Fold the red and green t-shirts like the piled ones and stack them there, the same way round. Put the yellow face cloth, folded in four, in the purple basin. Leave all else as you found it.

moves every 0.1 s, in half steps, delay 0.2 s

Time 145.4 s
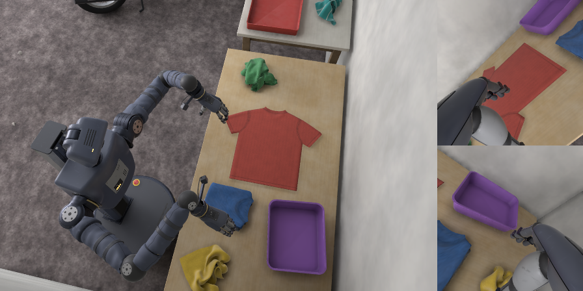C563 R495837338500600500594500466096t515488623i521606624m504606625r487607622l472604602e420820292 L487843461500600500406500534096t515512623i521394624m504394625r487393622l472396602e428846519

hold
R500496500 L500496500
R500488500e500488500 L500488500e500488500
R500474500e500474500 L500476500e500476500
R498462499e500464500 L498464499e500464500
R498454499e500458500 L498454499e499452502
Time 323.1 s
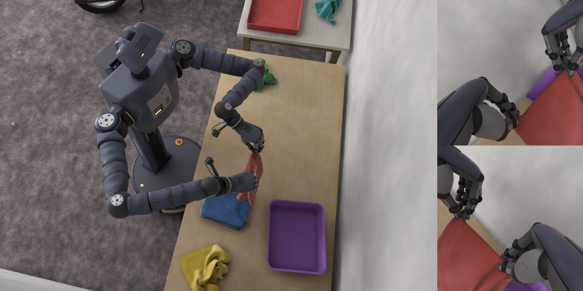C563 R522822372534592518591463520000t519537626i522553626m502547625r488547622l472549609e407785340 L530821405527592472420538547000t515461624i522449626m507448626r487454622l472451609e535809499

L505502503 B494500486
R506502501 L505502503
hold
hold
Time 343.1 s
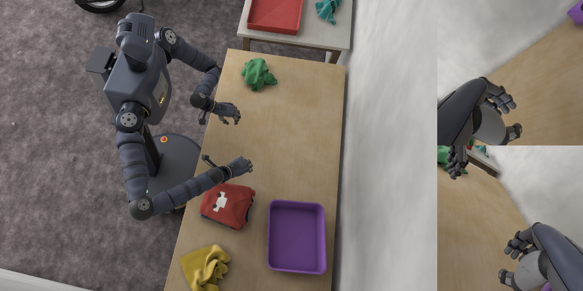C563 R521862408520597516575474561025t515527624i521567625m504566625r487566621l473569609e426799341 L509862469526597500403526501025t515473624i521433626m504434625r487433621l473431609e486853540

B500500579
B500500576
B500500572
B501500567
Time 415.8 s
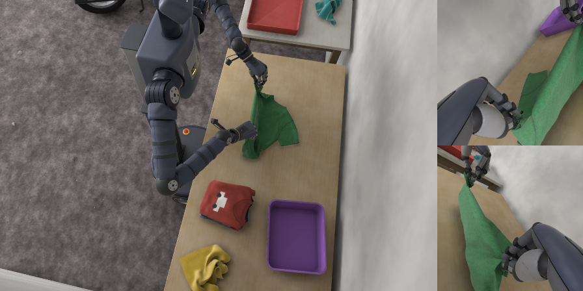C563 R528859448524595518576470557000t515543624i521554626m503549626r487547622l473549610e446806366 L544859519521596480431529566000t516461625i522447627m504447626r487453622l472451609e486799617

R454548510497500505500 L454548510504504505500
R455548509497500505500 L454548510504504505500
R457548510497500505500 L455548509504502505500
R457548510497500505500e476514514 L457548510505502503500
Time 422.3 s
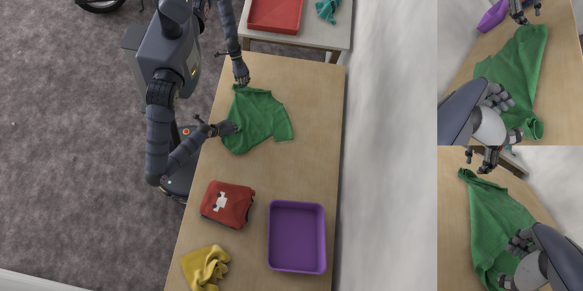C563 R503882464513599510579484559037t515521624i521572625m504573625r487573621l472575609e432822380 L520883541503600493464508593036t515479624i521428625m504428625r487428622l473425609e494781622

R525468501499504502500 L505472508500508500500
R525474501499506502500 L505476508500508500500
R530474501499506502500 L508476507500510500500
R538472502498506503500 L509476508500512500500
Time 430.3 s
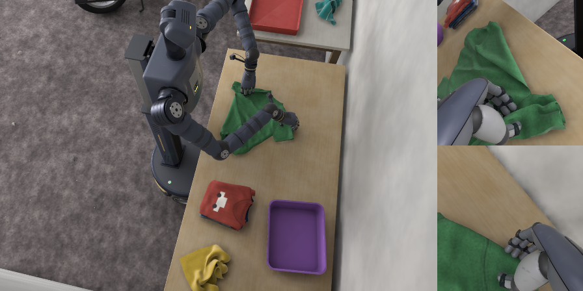C563 R583895481505600501599495515033t515523624i521571625m504571625r487572621l473573609e495854424 L529895537504599514522486596016t515469624i521437625m504438625r487440622l473436609e512802616

Lt499496500i500504500m500505500r500506500l500504500
Lt500495500i500504500m500505500l500504500
Lt500495500i500504500m500505500r500505500l500504500
Lt500495500i500504500m500505500r500505500l500504500
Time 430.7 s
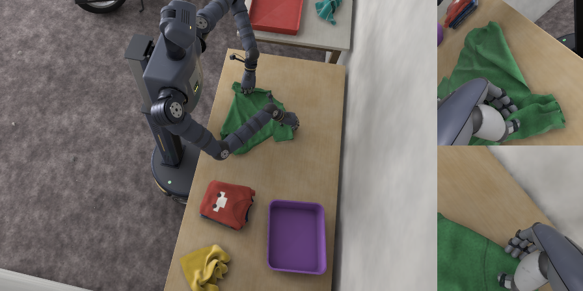C563 R583895481505600501599495515033t515523624i521571625m504571625r487572621l473573609e495854424 L529895537504599514522486596006t515464625i521442625m504444625r487447622l473441609e512802616

Lt500495500i500505500m500505500l500505500
Lt500493500i500505500m500506500l500505500
Lt500492499i500506499l500505500
Lt500496499i500507499l500504500
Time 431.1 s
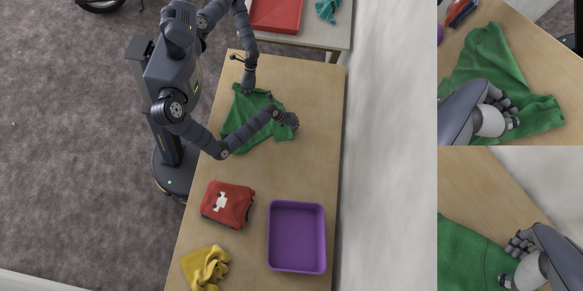C563 R583895481505600501599495515033t515523624i521571625m504571625r487572621l473573609e495854424 L529895537504599514522486596000t515462626i521445626m504449626r487452622l472446609e512802616

Lt501489496m500505497
Lt502475490i499513495m501508495
Lt504462482i498518491m501511493
Lt505459480i498521490m501512493
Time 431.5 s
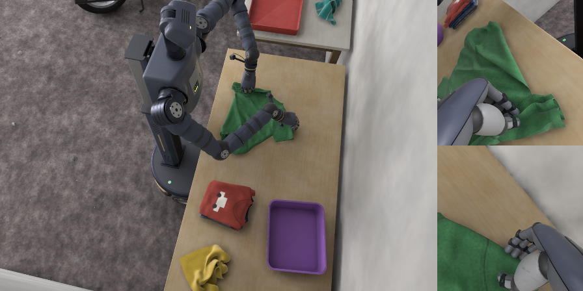C563 R583895481505600501599495515033t515523624i521571625m504571625r487572621l473573609e495854424 L529895537504599514522486596000t515462626i521447626m504451627r487453622l472451609e512802616

L501500503
Lt504461480
L501500503m498513493
hold
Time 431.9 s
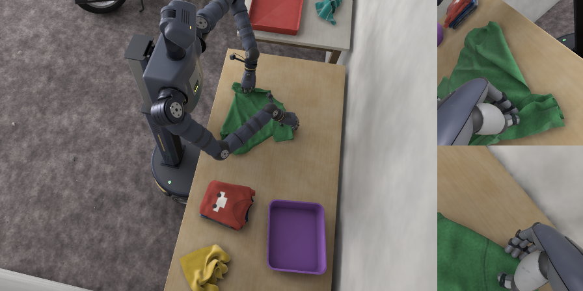C563 R583895481505600501599495515033t515523624i521571625m504571625r487572621l473573609e495854424 L529895538504599514522486596000t516459625i520445627m508450627r487453622l472451609e512802616

L501498503
hold
hold
L499500502
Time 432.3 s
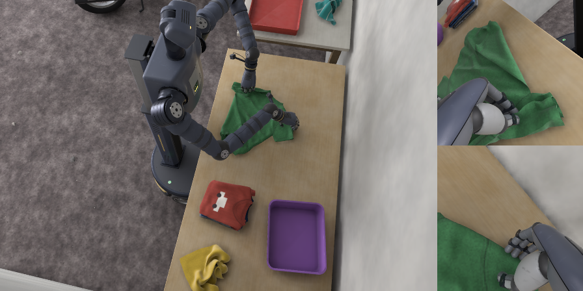C563 R583895481505600501599495515033t515523624i521571625m504571625r487572621l473573609e495854424 L530895538504599514522485596000t516459625i520445627m506450627r487453622l472451609e511801616

hold
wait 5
R500502500
R500504500
hold
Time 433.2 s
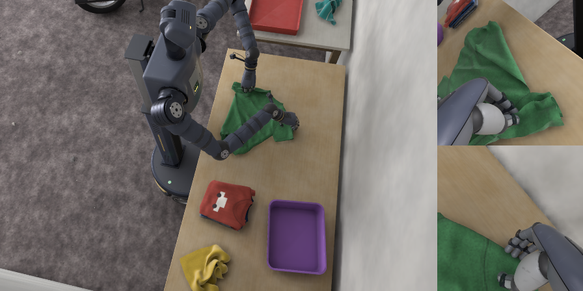C563 R583895481505600501599495515033t515523624i521571625m504571625r487572621l473573609e495854424 L530895539504599514522486596000t516459625i520445627m506450627r487453622l472451609e511801616

hold
R500504500
hold
hold
hold
Rt501500501
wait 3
Rt501500500
hold
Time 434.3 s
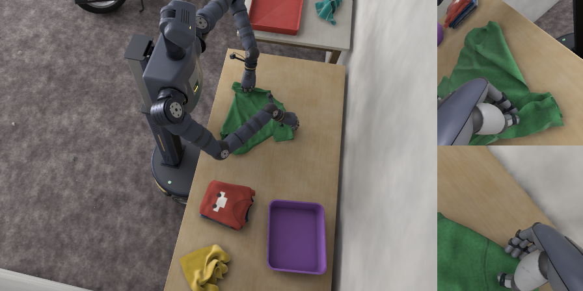C563 R583896481505600501599495515033t515523625i521571625m504571625r487572621l473573609e495854424 L529895538504599514522486596000t516459625i520445627m506450627r487453622l472451609e511801616

R498506499t501506500i500496500m500495500r500495500l500495500
hold
R497506498i500496500m500495500r500495500l500495500
R497506498t500506499i500496500m500495500r500495500l500495500
R497506498t500506499i500496500m500495500r500495500l500495500
R497506498t500505500i500496500m500495500r500495500l500495500
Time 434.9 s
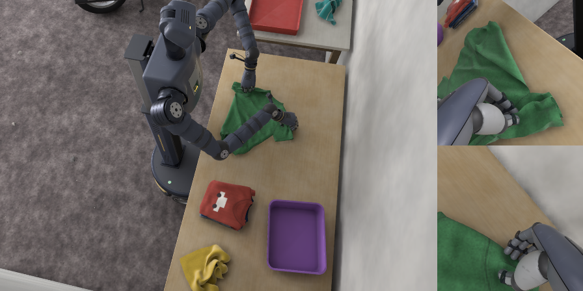C563 R582896481505600501599495515025t515527625i521567625m504566625r487567621l472569609e495855424 L529894538504599514522486596000t516459625i520445627m506450627r487453622l472451609e511801616

R497504498i500496500m500495500r500495500l500495500
R497506498t500503500i500496500m500495500r500495500l500495500
R497506498t500505500i500496500m500495500r500495500l500495500
R497508498t500505500i500496500m500495500r500495500l500495500
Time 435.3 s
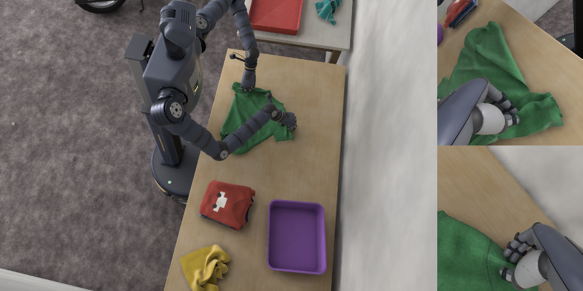C563 R582896481505600501599495515013t515532625i521562625m504559625r487560622l472562609e494855424 L529894539504599514522486596000t516459625i520445627m506450627r487453622l472451609e511801616

R497508498t500505500i500495500m500495500r500495500l500495500
Rt500505500i500495500m500495500r500495500l500495500
Rt500506500i500495500m500495500r500495500l500495500
Rt500506500i500495500m500494500r500494500l501495500
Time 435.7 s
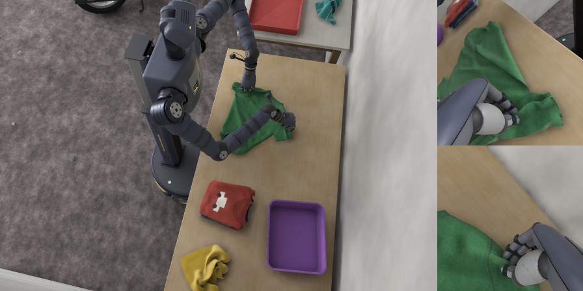C563 R581896481505600501599495515003t515537625i521557625m504553626r487554622l472555609e494855423 L529894539504599514522486596000t516459625i520445627m506450627r487453622l472451609e511801616

Rt500502499i500494499l501496500
R499508497i500493499
R499508497t500507498i500496499
Rt502520494i499492497m501494497
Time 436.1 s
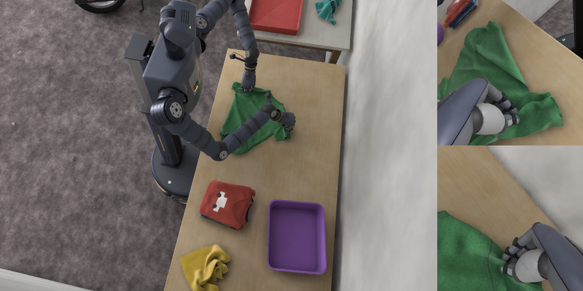C563 R581896481505600501599495515000t515537626i521553626m504550627r487548622l473550609e494855423 L529894539504599514522486596000t516459625i520445627m506450627r487453622l472451609e511801616

Rt503533486i498486493m501491494
Rt505541479i498481490m501488492
Rm501487493
Rt505539480
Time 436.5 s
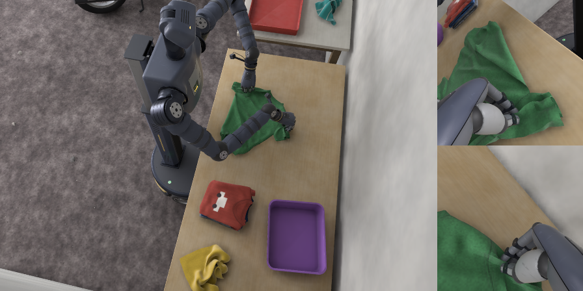C563 R581896481505600501599495515000t515538625i521552626m504551627r487548622l473549609e494855423 L529894539504599514522486596000t516459625i520445627m506450627r487453622l472451609e511801616

hold
Ri500479490
R498502499 L500496500
R500496500 L502492501497500501500
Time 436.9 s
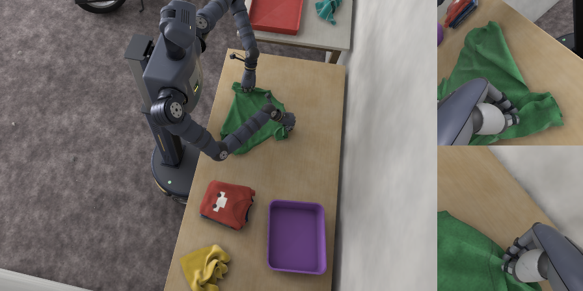C563 R581896481505600501599495515000t514540625i519554626m502549626r487547622l473549609e494855423 L529894539504599514522486596000t516459625i520445627m506450627r487453622l472451609e511801616

R500488500 L502484501
R500478500 L501478503497500501500
R501472498499498497500 L500472504495500501500
R503468499 L501470503494500503500
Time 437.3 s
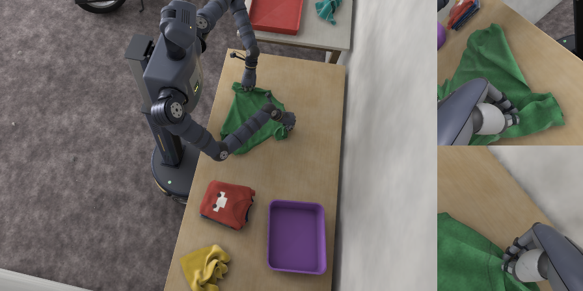C563 R581894481505600501599495515000t515540625i520554626m502548626r487547622l473549609e494855423 L530892539503599513522487597000t516459625i520445627m506450627r487453622l472451609e510800617

R503468499 L501470503495500501500
R502472501 L501474503495500501500
R502478501 L501480503
R500484500 L499486502497500501500
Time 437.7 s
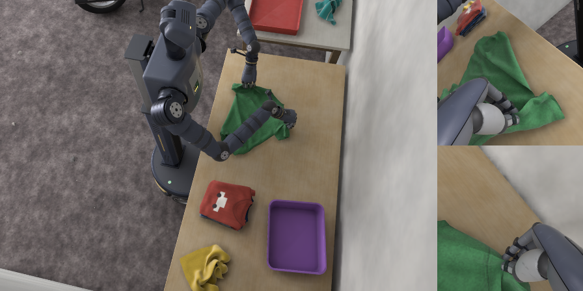C563 R581887481506600501599494516000t515541625i520554626m502548626r487547622l473549609e495854422 L530886539502600508522492597000t516459625i520445627m506450627r487453622l472451609e506798619

L500492500
hold
R501500498
hold
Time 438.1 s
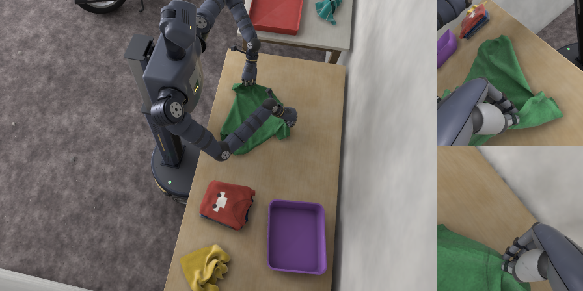C563 R581885481506600501599494516000t515541625i520554626m502548626r487547622l473549609e496853422 L530883540502600506522493597000t516459625i520445627m506450627r487453622l472451609e504797620

hold
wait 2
R504490498499500497500 L501492498
R508478495 L503482495497498501500
R512464491500498496500 L508468491495498501500
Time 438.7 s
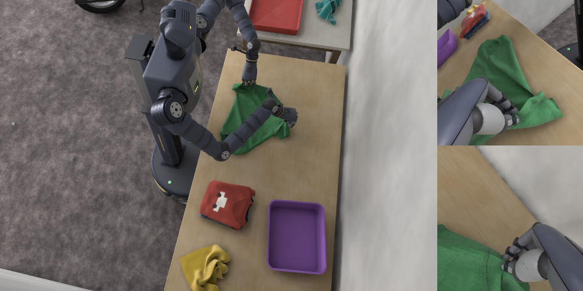C563 R582885481506600501599494516000t515541625i520554626m502548626r487547622l473549609e496853422 L530883539501600506522493597000t516459625i520445627m506450627r487453622l472451609e504797620

R517456487500496496500 L511458486495496501500
R522446483500496496500 L511450481495496501500
R526440480503496495500 L511446477493496500500
R525438477501494494500 L513444473492494502500
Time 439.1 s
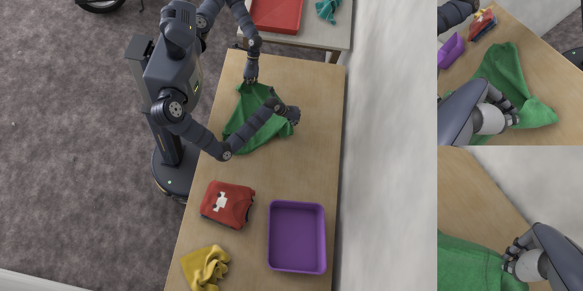C563 R585876478509600501598491518000t515541625i520554626m502548626r487547622l473549609e498851421 L532875537500600503520497598000t516459625i520445627m506450627r487453622l472451609e503796621

R525440477501494494500 L512444472492494502500
R526440476501494494500e520472477 L511444469493494500500
R524442475501494494500e519470476 L510446467495494501500
R526442471502494492500 L512446463495494501500
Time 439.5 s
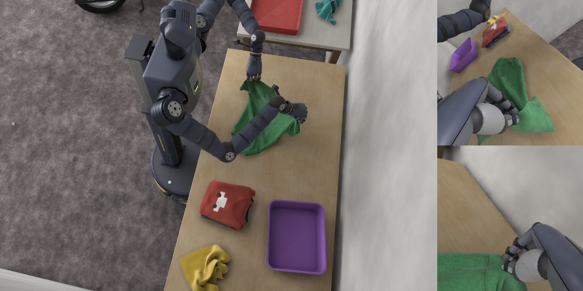C563 R591863474514599503597486522000t515541625i520554626m502548626r487547622l473549609e503846417 L534863531500600497516503599000t516459625i520445627m506450627r487453622l472451609e503794621

R527444470502492492500 L514446460493494500500
R528446468502492492500 L513446454492494502500
R526446467504492493500m503490494 L511446453493494500500
R525448466503492495500 L510446452493494500500e536486482
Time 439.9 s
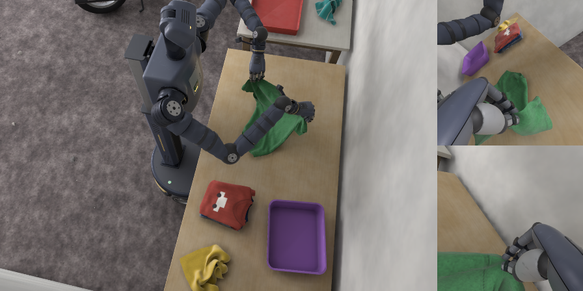C563 R597851467519598505594480527000t515541625i520554626m502548626r487547622l473549609e506840413 L537851522499600492512508599000t516459625i520445627m506450627r487453622l472451609e507793619

R522448467501492494500 L506448450493494500500
R518448466501492494500 L502448450496494500500
R515450467501492494500 L499450451497494501500
R512450468503492495500 L496450451496494500500
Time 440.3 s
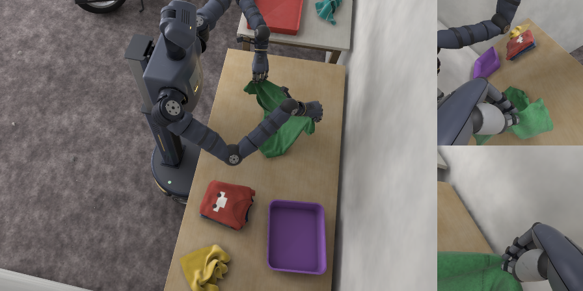C563 R602839460523597508592476532000t516541625i520554626m503549626r487547622l473549609e509834408 L539840511499599488507512599000t516459625i520445627m506450627r487453622l472451609e514791615

R509448468503492495500 L493450452
R508448467503492495500 L492448451497496501500
R507448469501492494500 L492448451497494501500
R506450466501492494500 L491448448
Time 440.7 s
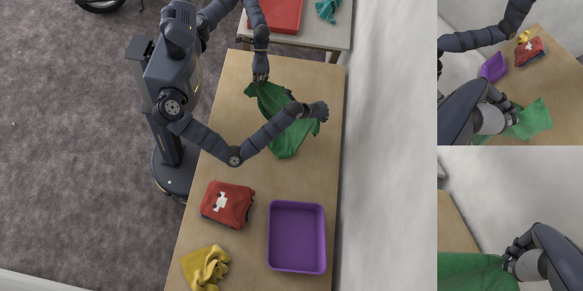C563 R605828453526596511588471537000t516541625i520554626m503549626r487547622l473549609e510829404 L538829501499599486504514599000t516459625i520445627m506450627r487453622l472451609e522788609

R503450467503490495500 L489450447498496499500e539466458
R503452467502490497500 L489452447497496498500e534464458
R501454466502492497500 L489454447496496500500e532464454
R500456465502492497500 L489456445497496501500
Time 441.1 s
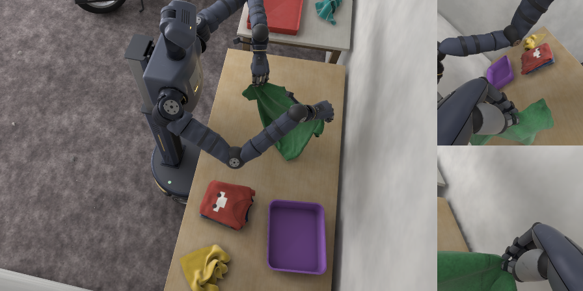C563 R606818447529595514585468542000t516541625i520554626m503549626r487547622l473549609e511823400 L536819491500599485501515599000t516459625i520445627m506450627r487453622l472451609e531782601

R497460466501492498500 L489460445500496500500
R495464465501492498500 L487466444500496500500
R492466463500492500500 L485468443498496499500
R487468462500492500500 L481468442498494499500
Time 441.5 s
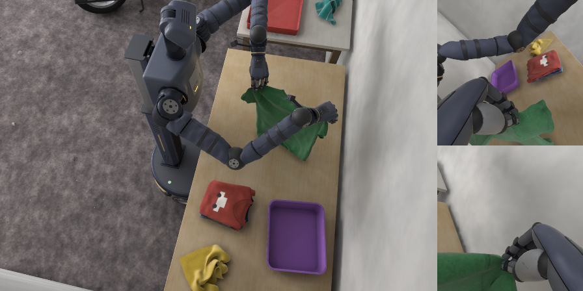C563 R605808439530594517581465547000t516541625i520555626m503549626r487547622l473549609e512818397 L533808477500599483497517599000t516459625i520445627m506450627r487453622l472451609e538774590

R485468463500492500500 L476468442500494500500
R481472461500492500500 L473472440500496500500e513456434
R479472460500492500500 L471474439498496499500e508454435
R478476459500492500500 L469476438498494499500
